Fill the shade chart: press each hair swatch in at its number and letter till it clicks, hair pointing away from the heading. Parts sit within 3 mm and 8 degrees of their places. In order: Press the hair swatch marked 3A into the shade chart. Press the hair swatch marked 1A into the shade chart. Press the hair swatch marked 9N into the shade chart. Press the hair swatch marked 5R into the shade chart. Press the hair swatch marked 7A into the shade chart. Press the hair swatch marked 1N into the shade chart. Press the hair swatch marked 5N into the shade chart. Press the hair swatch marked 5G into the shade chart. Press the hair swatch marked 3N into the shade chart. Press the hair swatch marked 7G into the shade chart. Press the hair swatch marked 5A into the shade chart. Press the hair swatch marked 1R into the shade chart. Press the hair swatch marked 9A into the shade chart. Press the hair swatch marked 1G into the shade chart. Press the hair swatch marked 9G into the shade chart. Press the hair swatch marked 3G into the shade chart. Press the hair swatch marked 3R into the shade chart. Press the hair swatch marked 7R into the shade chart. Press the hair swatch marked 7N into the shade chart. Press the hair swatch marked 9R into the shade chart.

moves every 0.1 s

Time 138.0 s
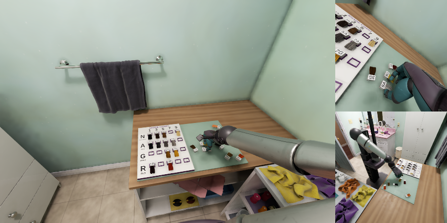C539 R552651361500600500493500600016t516525624i515569625m507543574r490541566l478539560e579550263

R496505499
R492511499
R492515499
R494514499
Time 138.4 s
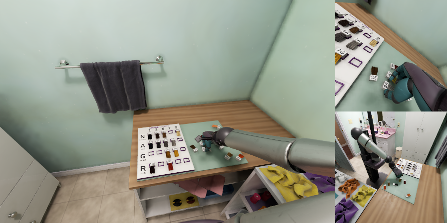C539 R551653361500600500493500600016t516525624i515568625m507543574r490541566l478539560e576549266

R497510499
R499506499t500505500i500497501
R500504499e498499504
Rt500505500i500496500e499500503
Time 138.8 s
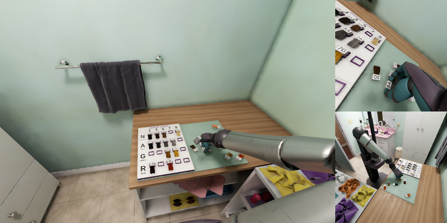C539 R550656361500600500493500600013t516527625i515568626m507543574r490541566l478539560e574548268

Rt499505500i500494500
Rt499500500i500496500
Rt500505498i501493498r500500499l501500499
Rt501511496i502488496m500500497r500500497l501500497
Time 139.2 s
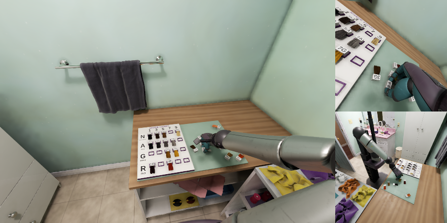C539 R550656361500600500493500600009t515529625i515564626m507543574r490541566l478539560e574548269

Rt502517495i503485495
Ri502486495m500500497r500500497l501500497
R499498499i502485495m500500497r500500497l501500497
R499489500m500500497
